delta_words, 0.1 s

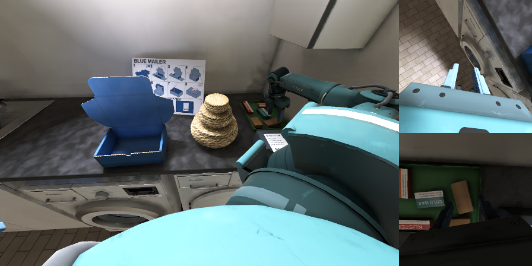R 387 410 554, 31 95 2, 31 -8 -95, 59. L -465 357 50, -32 90 29, 66 -1 75, 33. Base. Head -43 44. Camera 482, 0 69 72, 100 0 0

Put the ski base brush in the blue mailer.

R left 1 down 13 away 4 tipaway 0 L right 0 B500500500
